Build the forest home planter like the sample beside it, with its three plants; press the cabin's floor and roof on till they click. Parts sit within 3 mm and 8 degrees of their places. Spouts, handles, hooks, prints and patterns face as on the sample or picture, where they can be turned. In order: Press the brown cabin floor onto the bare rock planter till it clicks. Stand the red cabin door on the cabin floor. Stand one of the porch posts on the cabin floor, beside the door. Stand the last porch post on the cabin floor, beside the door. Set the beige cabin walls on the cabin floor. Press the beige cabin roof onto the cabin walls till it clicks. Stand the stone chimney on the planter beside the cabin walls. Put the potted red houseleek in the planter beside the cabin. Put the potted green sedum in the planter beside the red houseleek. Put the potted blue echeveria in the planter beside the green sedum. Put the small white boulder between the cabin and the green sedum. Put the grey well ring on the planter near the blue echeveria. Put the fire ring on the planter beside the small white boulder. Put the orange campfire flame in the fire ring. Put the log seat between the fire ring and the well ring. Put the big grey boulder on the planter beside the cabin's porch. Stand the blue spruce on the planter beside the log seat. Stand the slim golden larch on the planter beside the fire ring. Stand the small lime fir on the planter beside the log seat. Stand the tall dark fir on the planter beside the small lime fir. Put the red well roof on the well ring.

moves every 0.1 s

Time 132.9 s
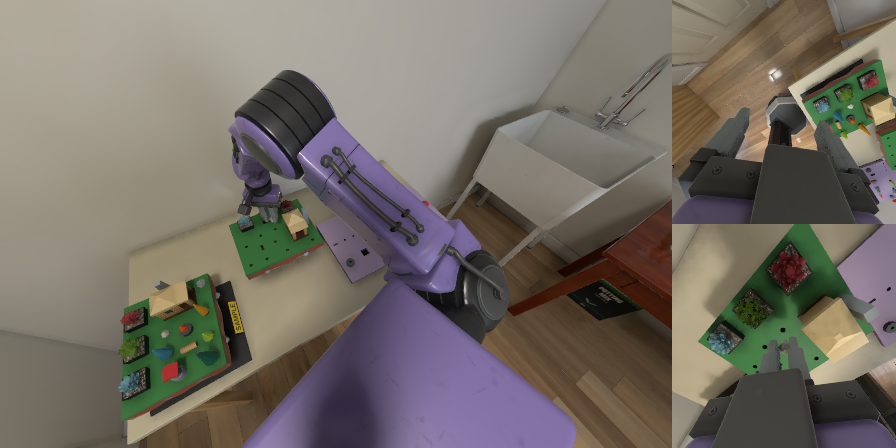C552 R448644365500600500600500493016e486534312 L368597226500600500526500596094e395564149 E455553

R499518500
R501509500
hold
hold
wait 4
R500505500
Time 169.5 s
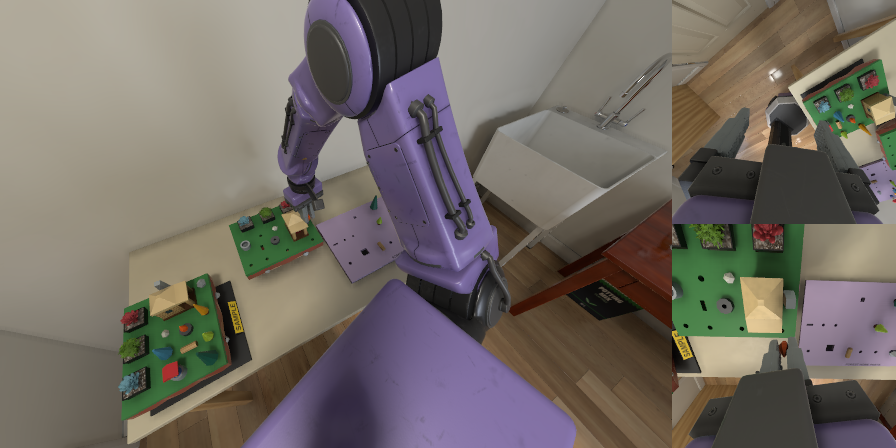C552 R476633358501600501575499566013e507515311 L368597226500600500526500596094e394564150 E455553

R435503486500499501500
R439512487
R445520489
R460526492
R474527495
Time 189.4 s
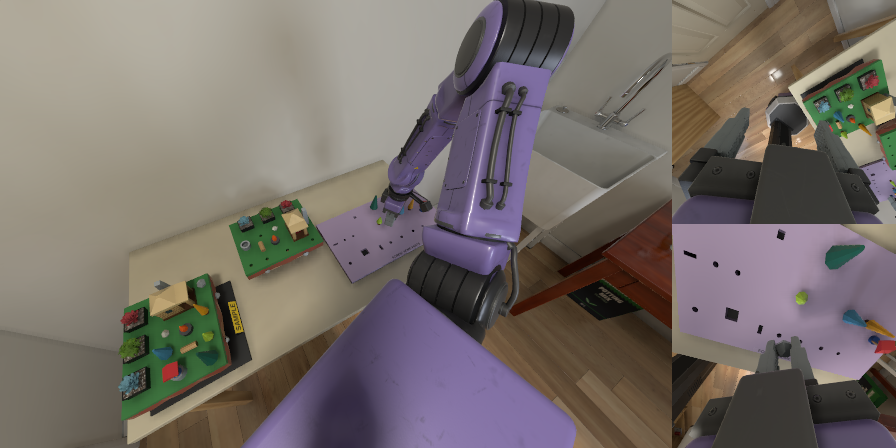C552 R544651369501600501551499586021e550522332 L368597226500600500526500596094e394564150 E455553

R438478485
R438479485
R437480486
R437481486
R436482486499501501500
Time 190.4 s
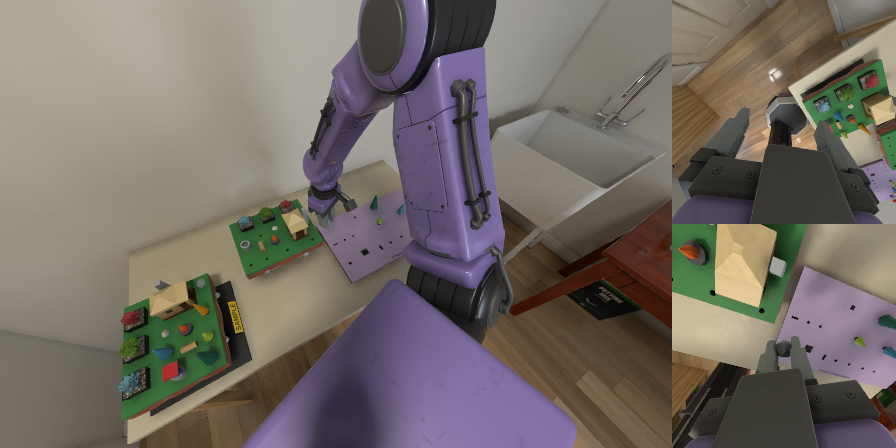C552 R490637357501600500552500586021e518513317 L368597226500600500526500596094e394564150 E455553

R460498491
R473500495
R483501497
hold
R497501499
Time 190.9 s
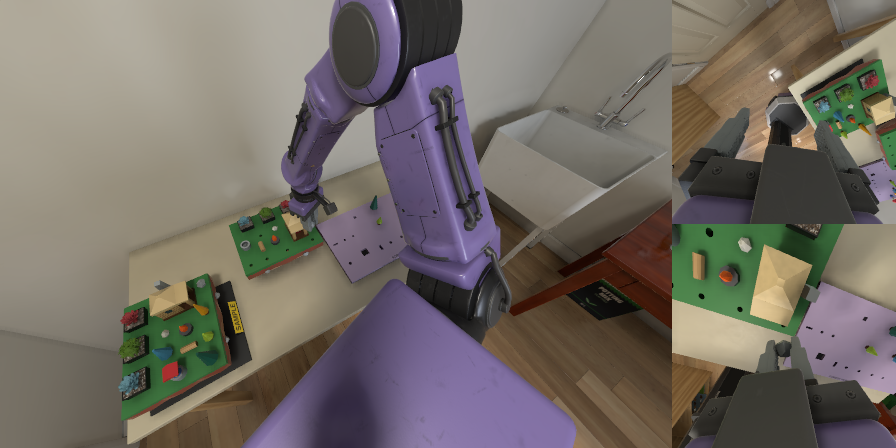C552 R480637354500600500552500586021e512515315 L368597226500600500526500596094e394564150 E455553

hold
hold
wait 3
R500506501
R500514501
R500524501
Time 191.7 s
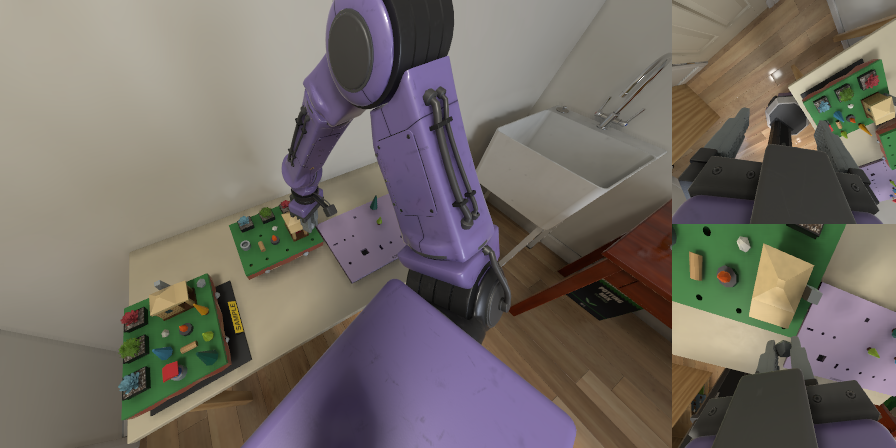C552 R480640355500600500552500586021e511516317 L368596226500600500526500596094e394564150 E455553

R500531500
R500534500
R500533500
R500526500
R500520500
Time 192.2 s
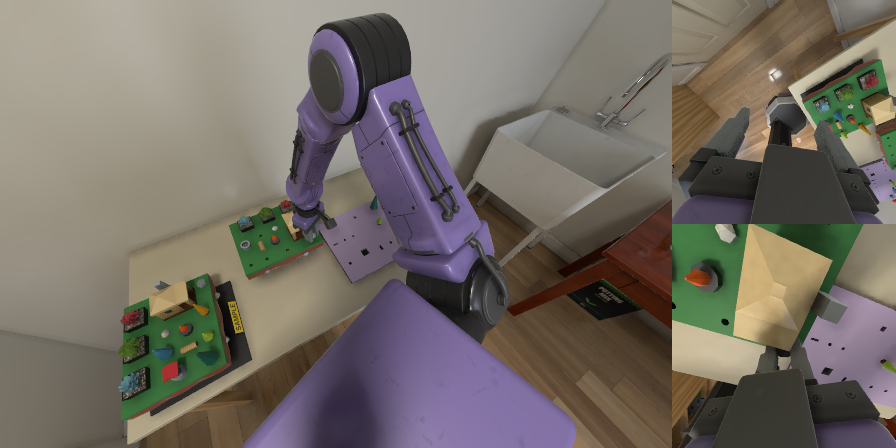C552 R480653355500600499552500586021e506524323 L368597226500600500526500596094e394564150 E455553

R501514499
R500512500
R501512500
hold
hold
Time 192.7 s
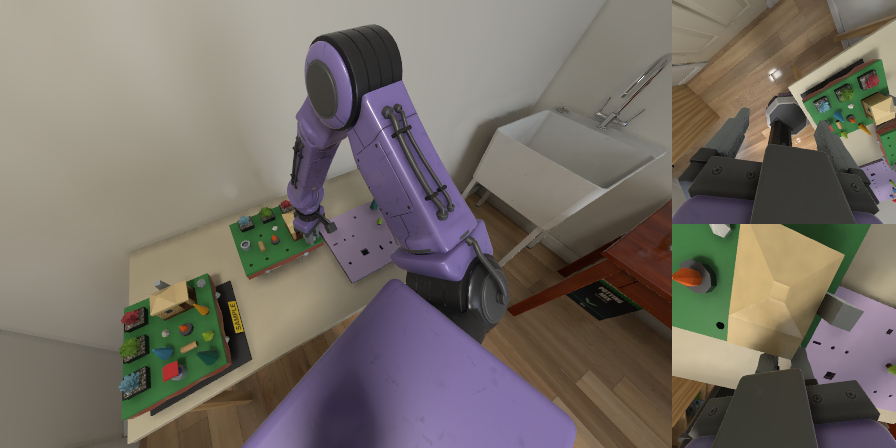C552 R480656355500600500552500586021e504527325 L368597226500600500526500596094e394564150 E455553

hold
R500501501
R500500501500500500513
hold
hold
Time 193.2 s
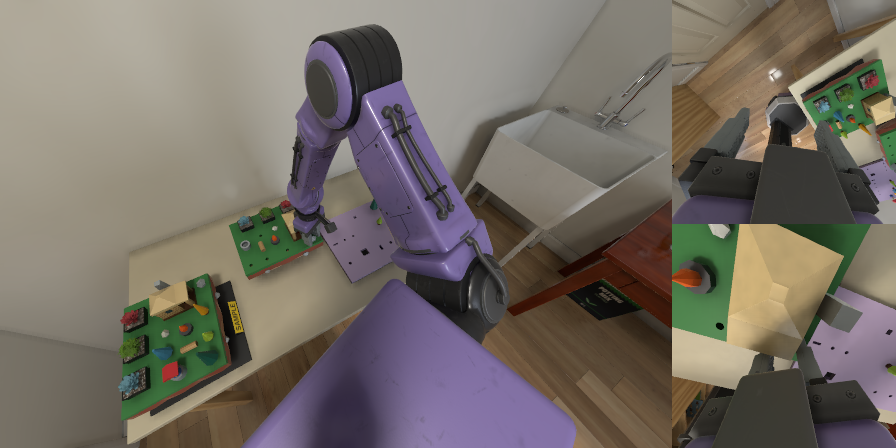C552 R480656354500600500552500586034e504526325 L368596226500600500526500596094e394564150 E455553

hold
hold
hold
R500493500
R500485500
R500472500
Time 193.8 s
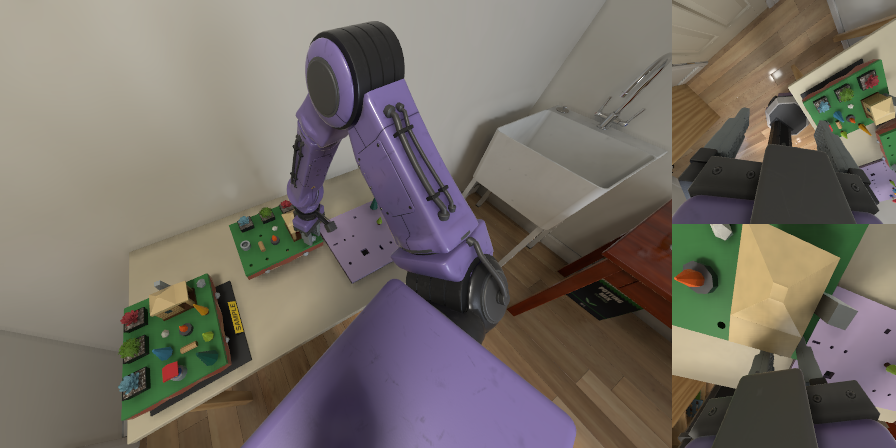C552 R480654354500600500552500586034e505525324 L368596226500600500526500596094e394564150 E455553

R501464499
R501464500
R504470502500501499500
R516481508500505499500
R529490515500509500500
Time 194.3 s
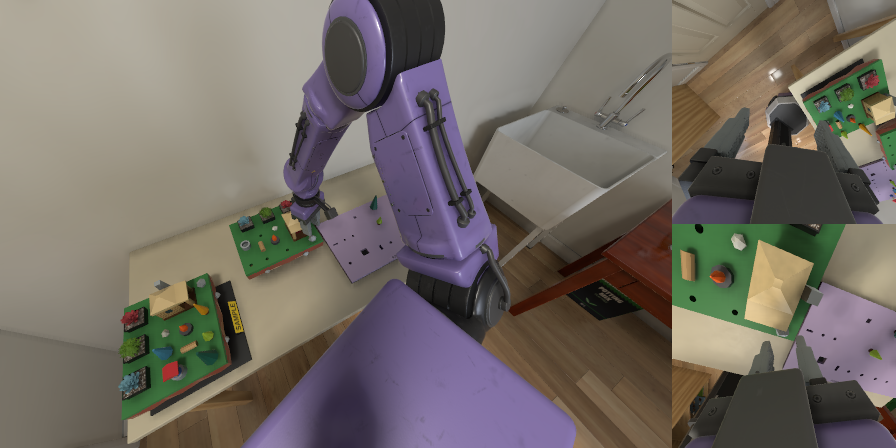C552 R481641355500600500553500585034e511517318 L368597226500600500526500596094e394564150 E455553

R544499523499514500500
R553504528500516500500
R559508530500518500500
R560509530500518500500
R560511530500519500500
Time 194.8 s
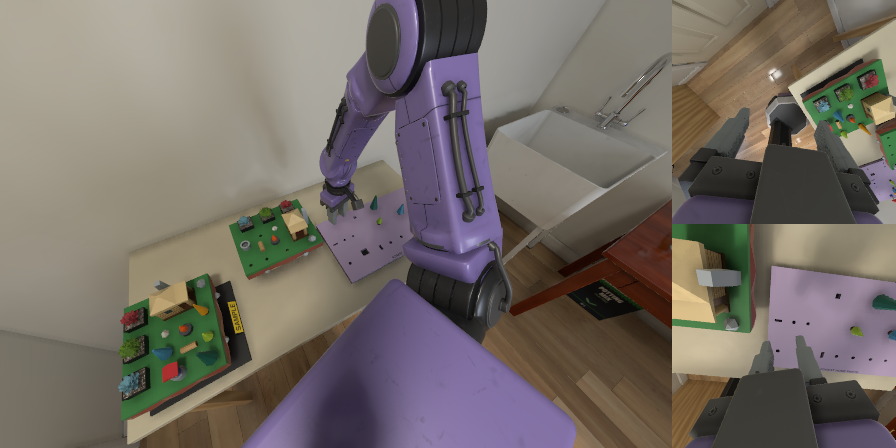C552 R503642366499600500571501570034e522517324 L368596226500600500526500596094e394564150 E455553

R559511530500519499503
R559513530501519499500
R559513531501518499500
R559514531501518499500
R559514531500518500503
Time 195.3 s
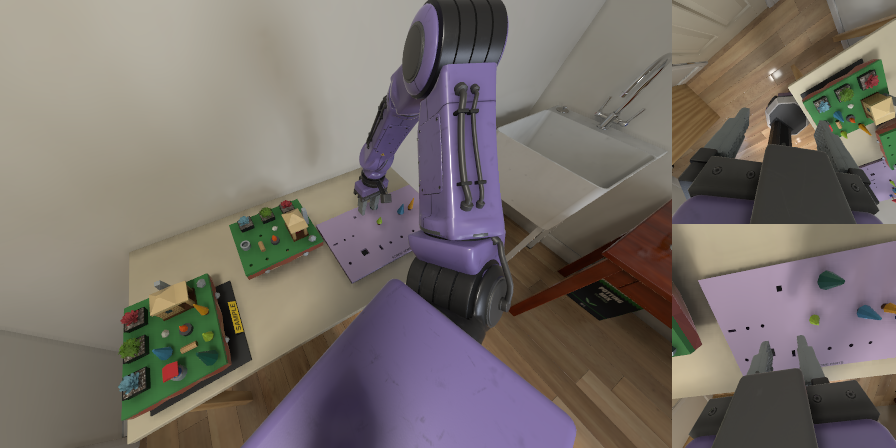C552 R529647379500600500588500547037e534523333 L368597226500600500526500596094e394564150 E455553

R559514530500518500500
R559515529500518500500
R556515528501517499500
R552515527501516499500
R543512523501514499500
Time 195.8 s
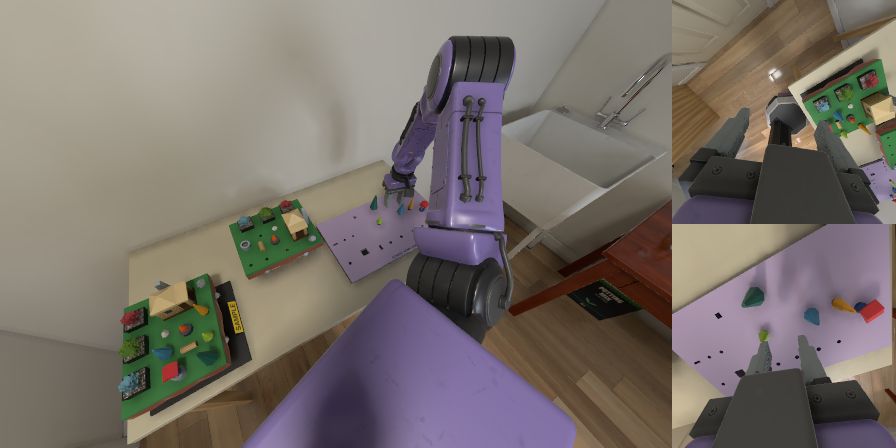C552 R554654392500600500597500523040e546533341 L368596226500600500526500596094e394564150 E455553

R534510518500511500500
R523507511500507500500
R514505507500504500500
R507502504501502499500
hold
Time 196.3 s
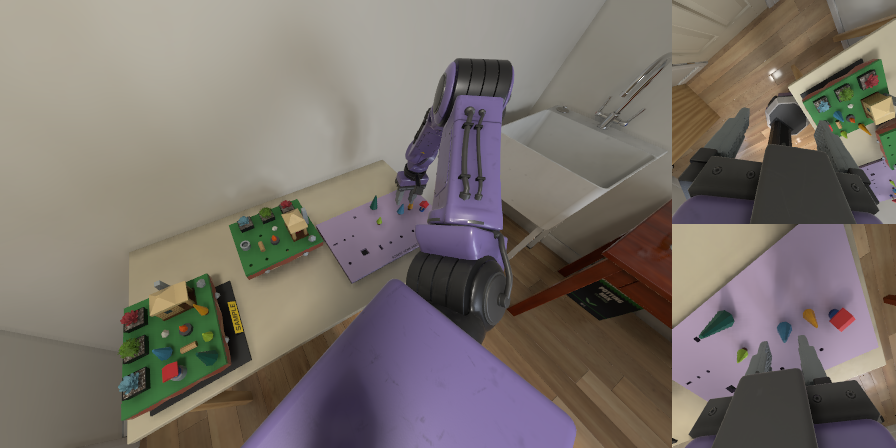C552 R565657397500600500599500512040e551539344 L368596226500600500526500596094e394564150 E455553

hold
hold
hold
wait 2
R500505499
R500511499
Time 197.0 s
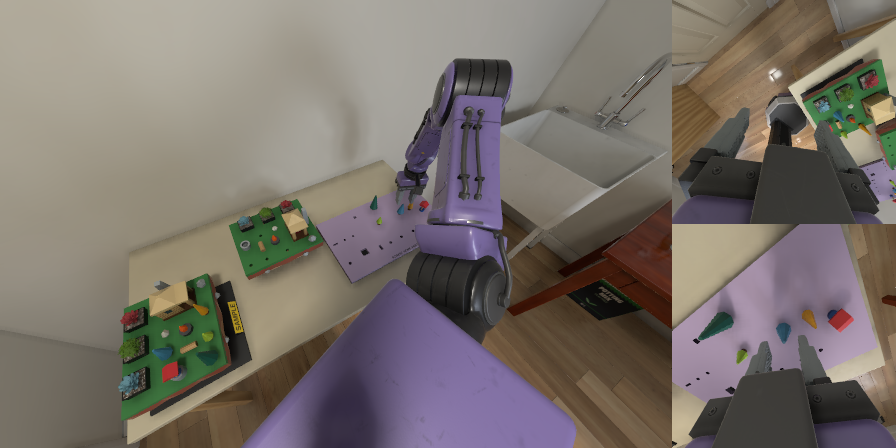C552 R565657397500600500599500511040e551539344 L368596226500600500526500596094e394564150 E455553

R500521499
R500528499500499501500
R500532499
R500531500
R500524500500500500500
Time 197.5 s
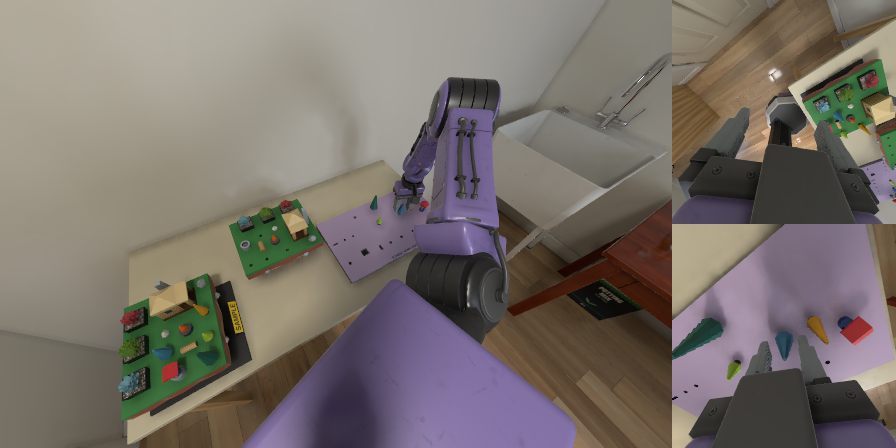C552 R565669397500600500599500512040e553547347 L368596226500600500526500596094e394564150 E455553

R500517500
hold
hold
R500500500
R500500500500500500460
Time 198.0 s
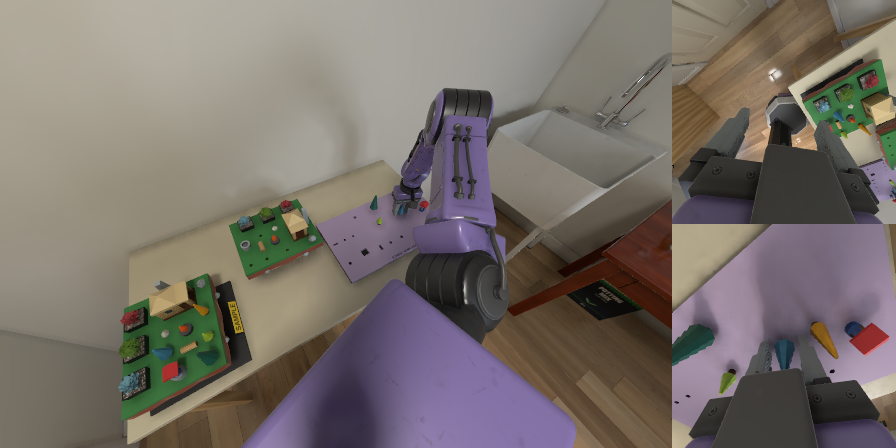C552 R565673397500600500599500512040e553551348 L368597226500600500526500596094e394564150 E455553

hold
hold
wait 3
R500495500
R500489500
R496480499
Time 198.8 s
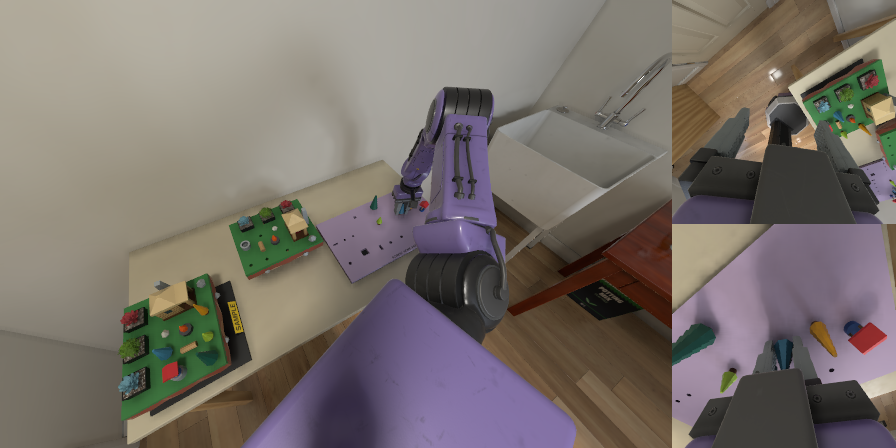C552 R565672397500600500599500512026e553550348 L368596226500600500526500596094e394564150 E455553

R490474496
R475468492
R462464488
R450463485
R444465483
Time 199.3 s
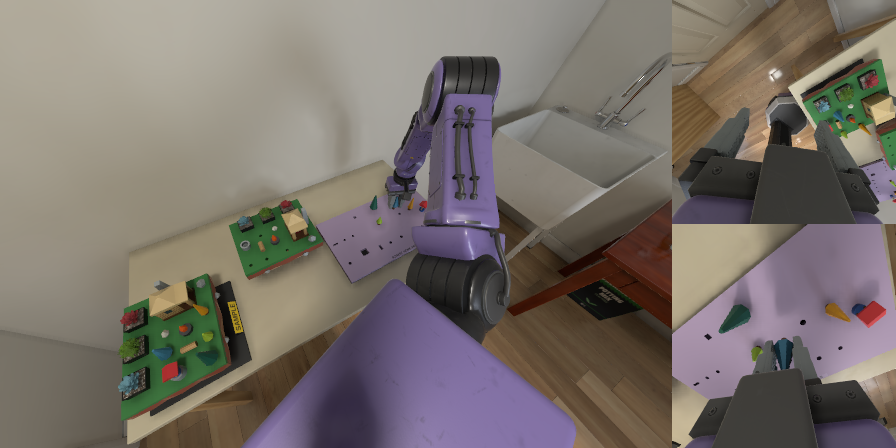C552 R554658394500600500599500512026e545537343 L368596226500600500526500596094e394564150 E455553

R442468482
R441470481
R441472481
R439473481
R439474481
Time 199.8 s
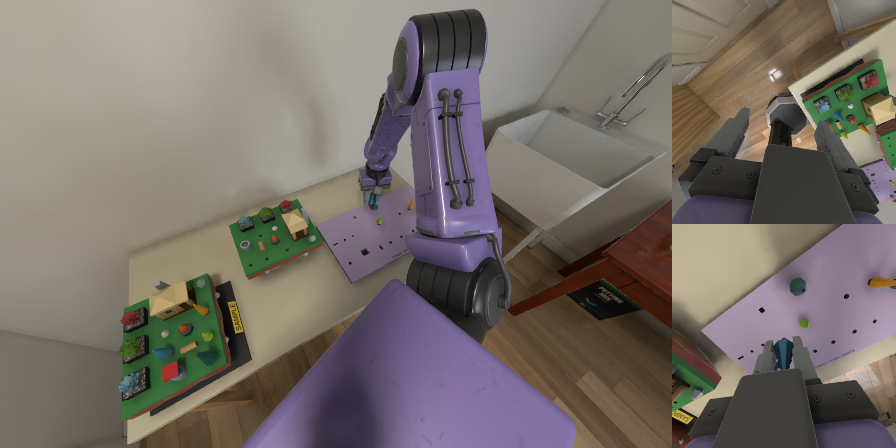C552 R528645386500600500599500512026e529524334 L368596226500600500526500596094e394564150 E455553

R438475481
R438477481
R438478481
R438480481
R437481481
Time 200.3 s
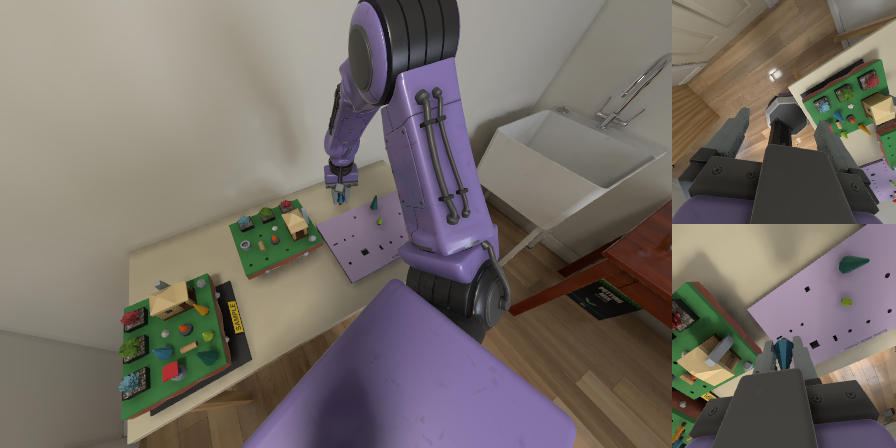C552 R501635378500600500599500512026e515518322 L368597226500600500526500596094e394564150 E455553

R437483481
R436485480
R436487480e470505478
R435490480
R435494480
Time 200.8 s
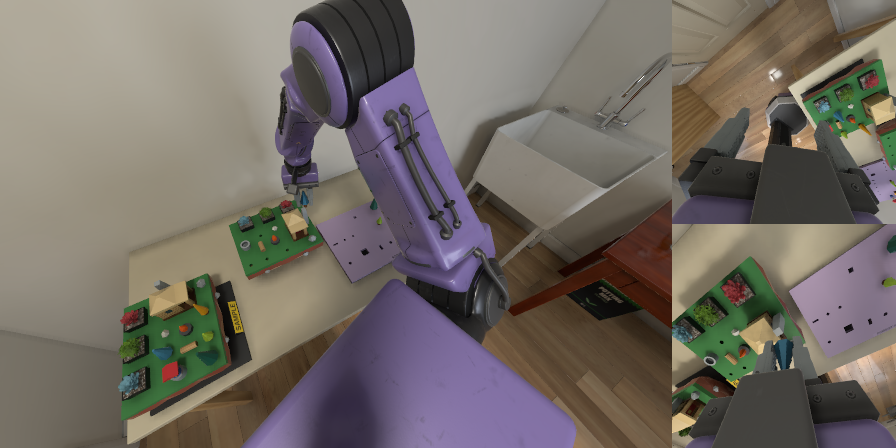C552 R473628369500600500599500512026e502519312 L368596226500600500526500596094e394564150 E455553

R435498480
R436505480
R437512481e475523499
R444525483e477528506
R453534486e481530513
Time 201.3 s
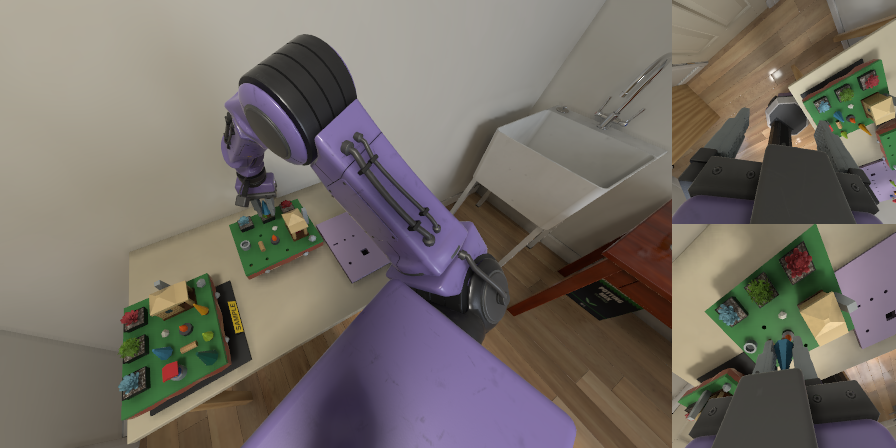C552 R445631361501600500599499512026e490528310 L368596226500600500526500596094e394564150 E455553

R469538491e484529513
R482535495e488524511
R493527499
R498518500
hold
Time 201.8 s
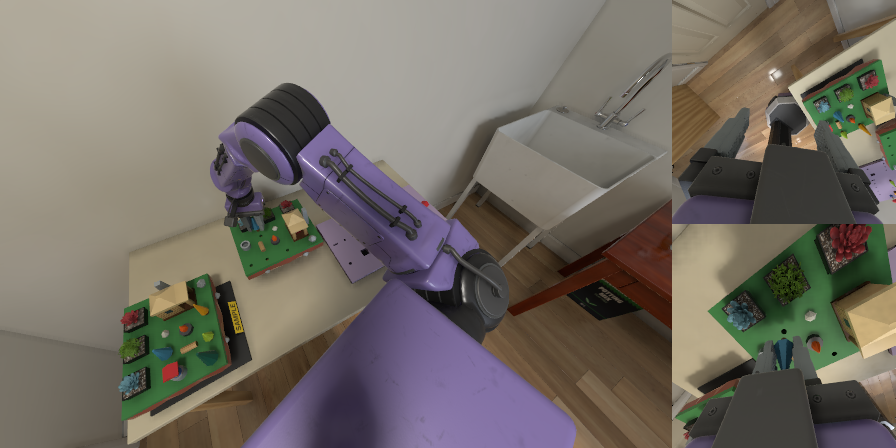C552 R436645358500600500599500512026e484538314 L368597226500600500526500596094e394564150 E455553

hold
R501501500500501500500
hold
hold
hold
hold
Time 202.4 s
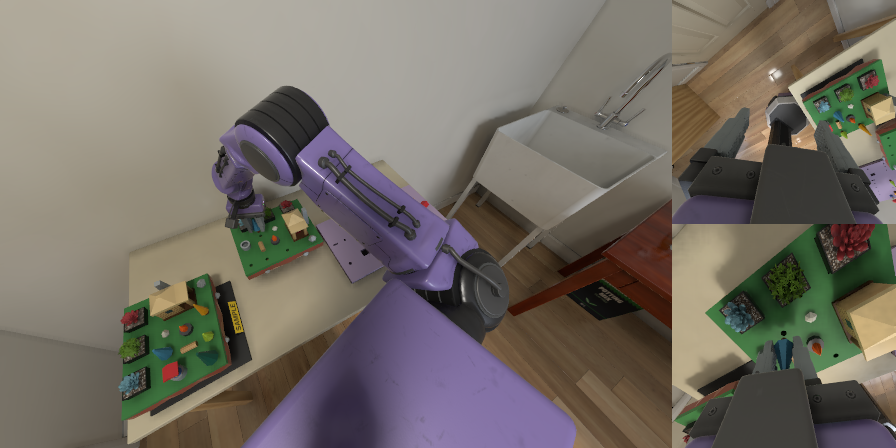C552 R436646358500600500599500511026e484538314 L368597226500600500526500596094e394564150 E455553

R500504500500499500500
R500509500
R500515500
R500518500
R500517500
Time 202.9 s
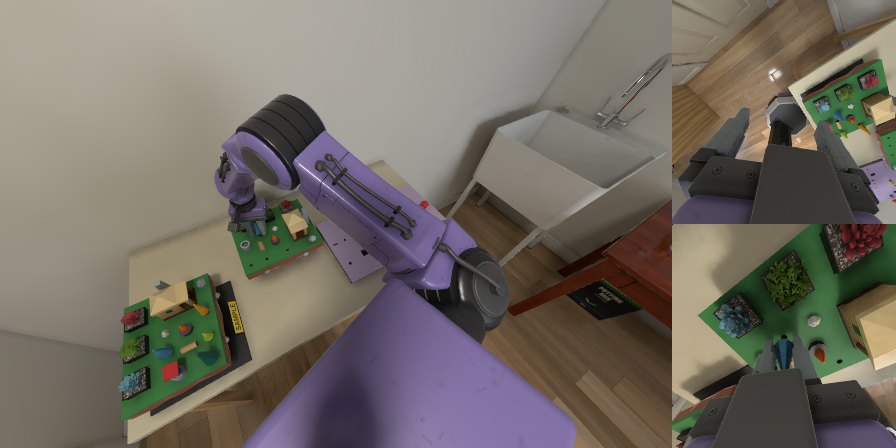C552 R436651358500600500599500512026e483541315 L368597226500600500526500596094e394564150 E455553

R500514500
R500511500
R500510500
R500508500500499500500
hold
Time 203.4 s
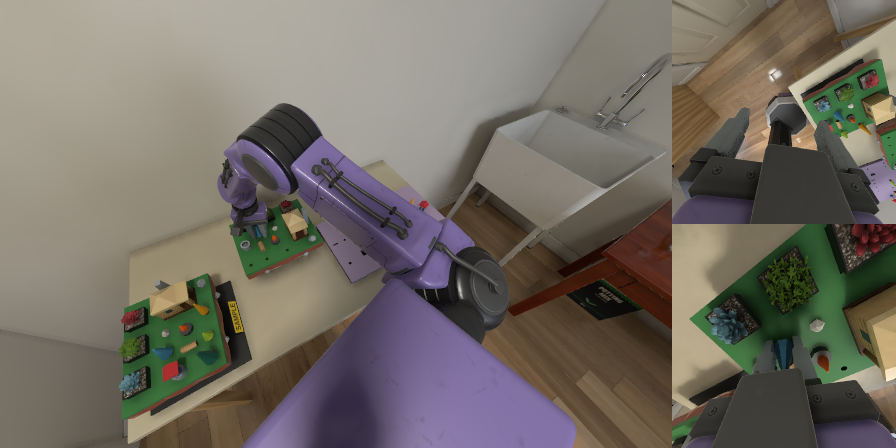C552 R436655359500600500599500512026e482544316 L368597226500600500526500596094e394564150 E455553

hold
R500504500500500500500
hold
hold
R500502500
R500500500500500500512
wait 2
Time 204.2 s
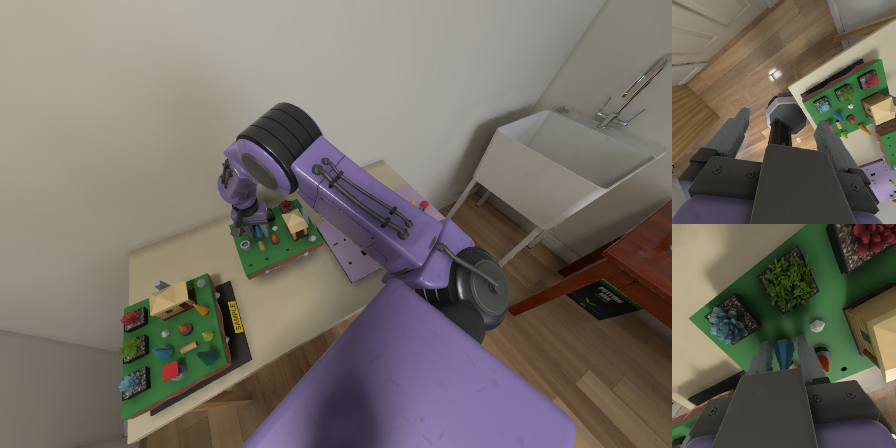C552 R436655358500600500599500513038e482544316 L368597226500600500526500596094e394564150 E455553

hold
hold
R500499500
hold
hold
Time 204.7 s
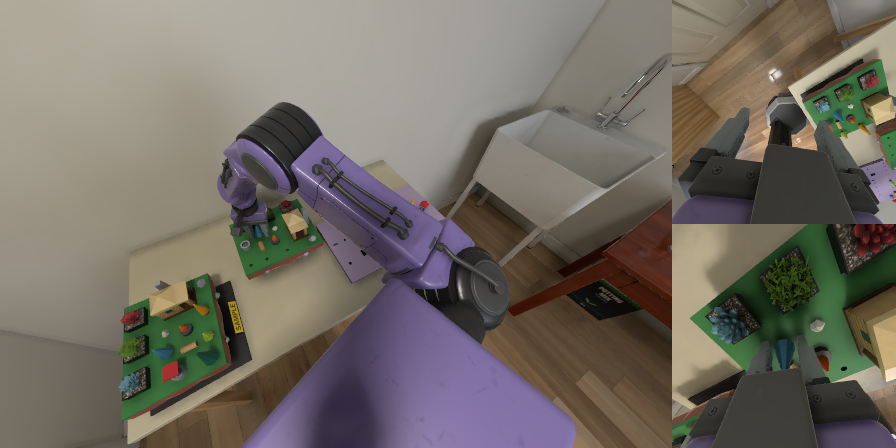C552 R436655358500600500599500513038e482544316 L368597226500600500526500596094e394564150 E455553

R500493500
R501485500
R500470500
R502460500
R508456503
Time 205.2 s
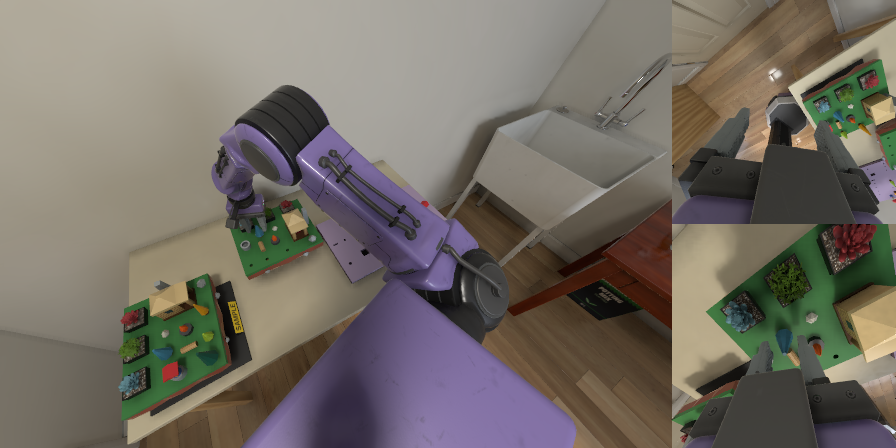C552 R436644358499600501599500513038e484538314 L368597226500600500526500596094e394564150 E455553

R518461506
R535471511499497500500
R549479516499494499500
R560488520499491499500
R563493521500489499500
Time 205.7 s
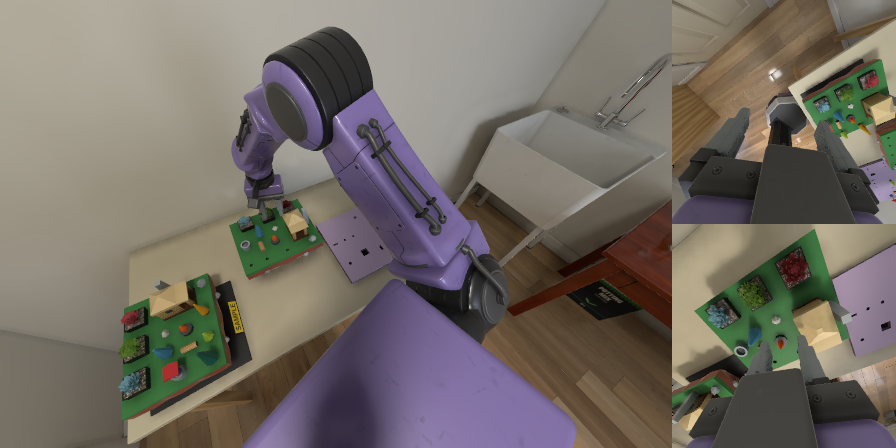C552 R454633364500600500598500520038e495526314 L368597226500600500526500596094e394564150 E455553

R564498521500488500500
R564500521500488500500
R563502520500489500500
R563504521500489499500
R563505521500489499500
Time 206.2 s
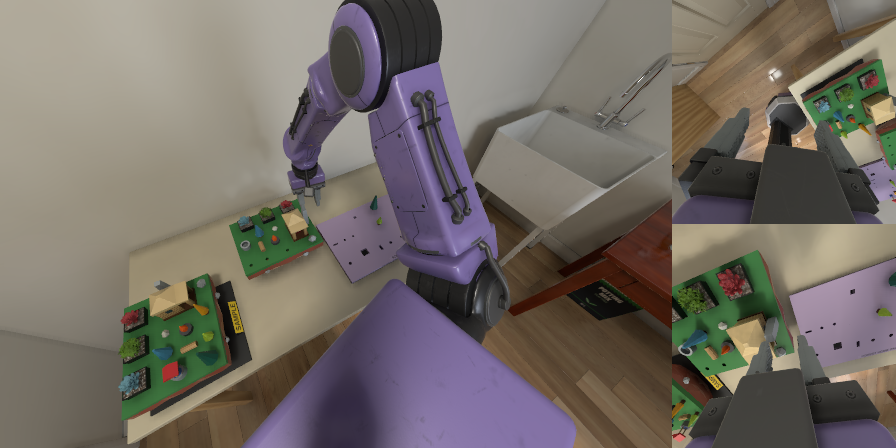C552 R482634373500600500593500537038e511519322 L368597226500600500526500596094e394564150 E455553

R564506521500489499500
R564507520500489500500
R563507520500489500500
R563508521500489500500
R562509521501489499497
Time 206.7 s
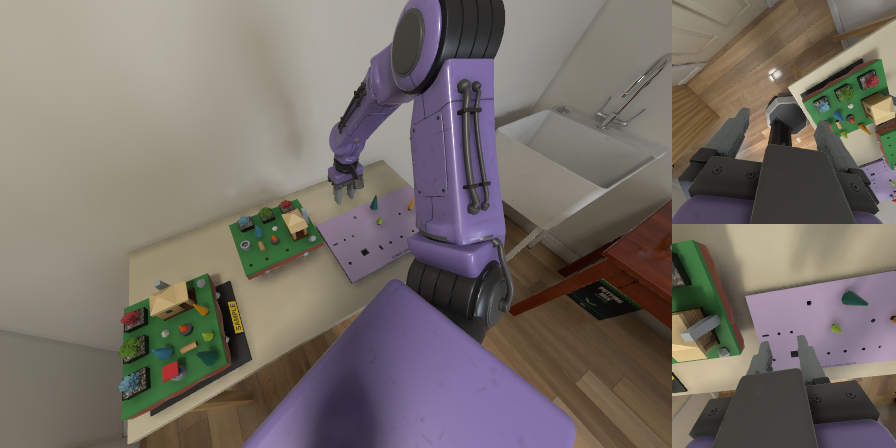C552 R510637382499600499585501552038e529519329 L368597226500600500526500596094e394564150 E455553

R563510521501489499500
R562510521501488499500
R562511521500489500500
R562512520500489500500
R562513520500489499500
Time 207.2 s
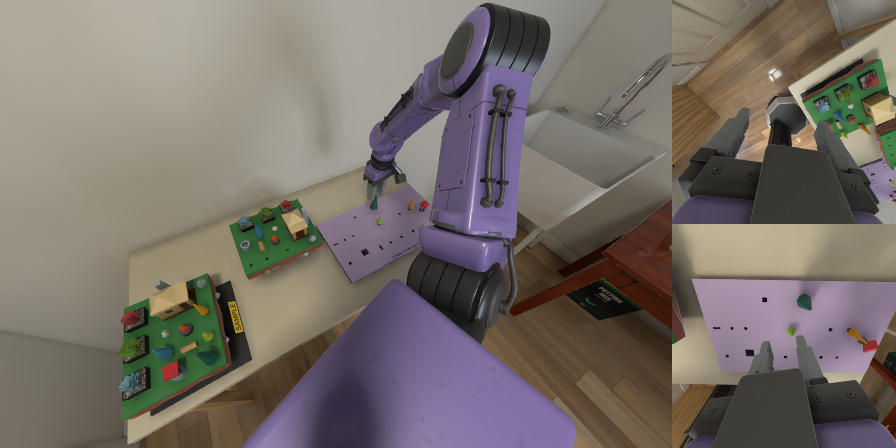C552 R537642391499600500575501566035e547524334 L368597226500600500526500596094e394564150 E455553

R562514520500489499500
R562515521500489499500
R561517520501490500500
R559518519501491500500
R555519518501494500500
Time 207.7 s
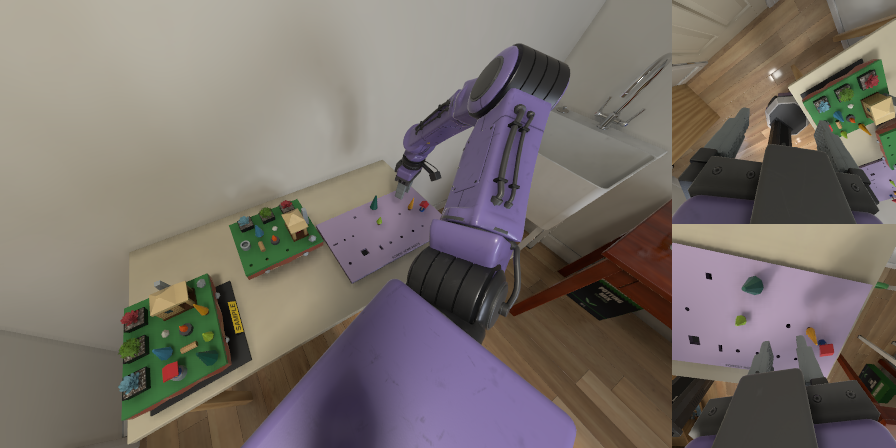C552 R563649399499600500564501577035e563535338 L368597226500600500526500596094e394564150 E455553

R545518515500496499500
R534516512
R521513508
R512509504
R505505502
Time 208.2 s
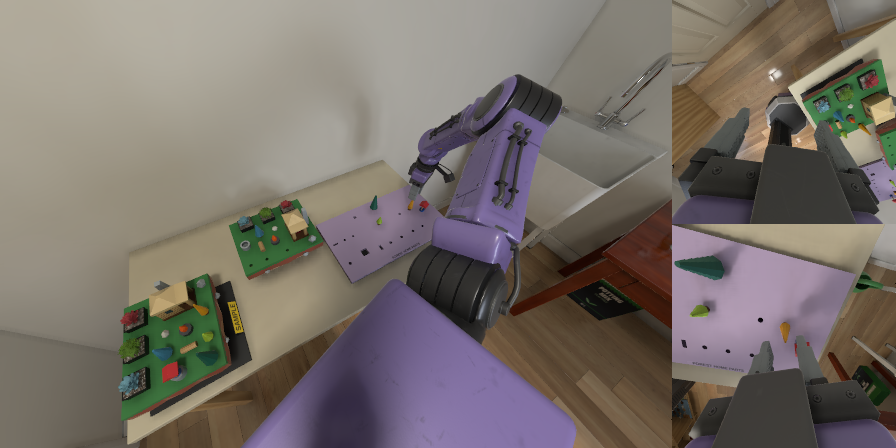C552 R576655403500600499562501579035e570545340 L368597226500600500526500596094e394564150 E455553

hold
hold
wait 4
R501505500
R501512500
R501524500
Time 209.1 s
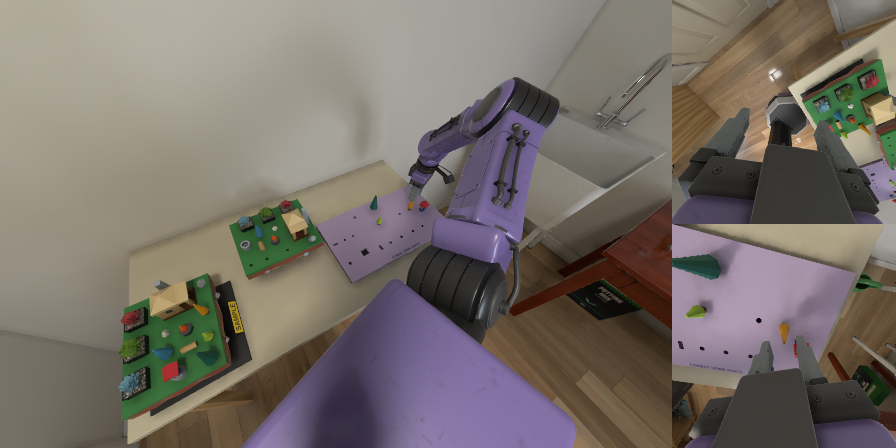C552 R576657403500600500562500578035e570546341 L368597226500600500526500596094e394564150 E455553

R500532500501499500500
R500537500
R500535500
R500527500
R500519500
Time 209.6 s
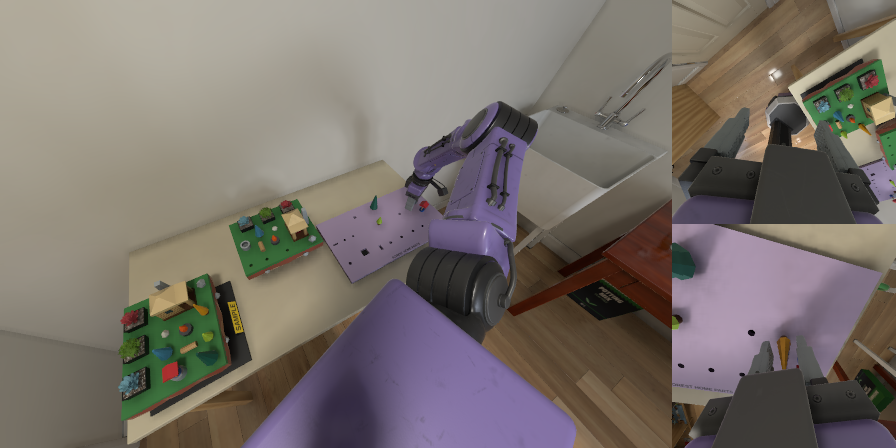C552 R576671403500600500561500579035e571557343 L368597226500600500526500596094e394564150 E455553

R500510500
hold
hold
hold
R500500500500500500465
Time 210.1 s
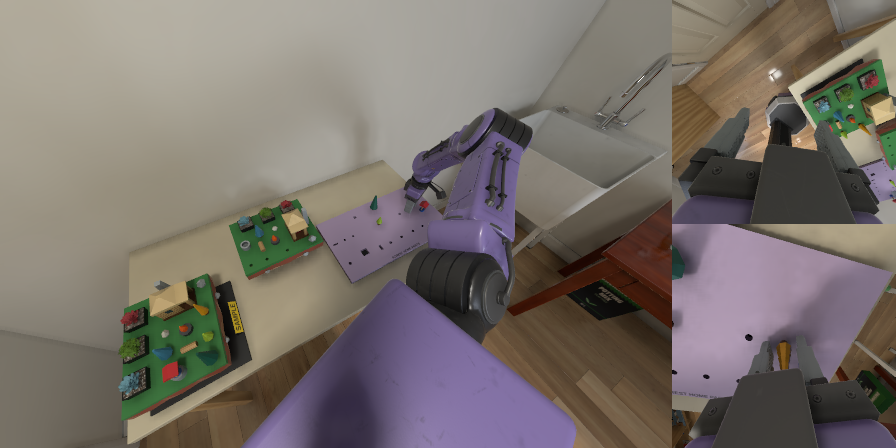C552 R576674403500600500561500579035e572559344 L368597226500600500526500596094e394564150 E455553

hold
hold
hold
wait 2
R500494500
R500489500
